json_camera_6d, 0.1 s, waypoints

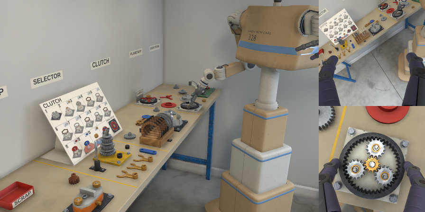R 210 -15 1955, -47 80 38, 21 -32 92, 120, tips 0 -69 147, 0 68 147. L 574 -206 1125, -67 34 66, 73 10 68, 126, tips 0 75 146, 0 -74 147. Base. Camera 1511, 0 -95 -32
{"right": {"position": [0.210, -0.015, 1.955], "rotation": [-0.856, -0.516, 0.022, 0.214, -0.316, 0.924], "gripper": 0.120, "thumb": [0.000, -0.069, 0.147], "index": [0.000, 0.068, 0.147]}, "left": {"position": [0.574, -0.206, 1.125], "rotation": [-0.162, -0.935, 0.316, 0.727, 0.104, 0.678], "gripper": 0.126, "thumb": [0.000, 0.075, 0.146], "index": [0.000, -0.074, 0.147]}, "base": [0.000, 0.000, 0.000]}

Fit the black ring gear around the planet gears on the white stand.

{"right": {"position": [0.210, -0.011, 1.957], "rotation": [-0.857, -0.515, 0.016, 0.205, -0.313, 0.927], "gripper": 0.106, "thumb": [0.000, -0.033, 0.150], "index": [0.000, 0.012, 0.146]}, "left": {"position": [0.574, -0.206, 1.125], "rotation": [-0.162, -0.934, 0.317, 0.727, 0.105, 0.678], "gripper": 0.126, "thumb": [0.000, 0.075, 0.146], "index": [0.000, -0.074, 0.147]}, "base": [0.000, 0.001, 0.000]}
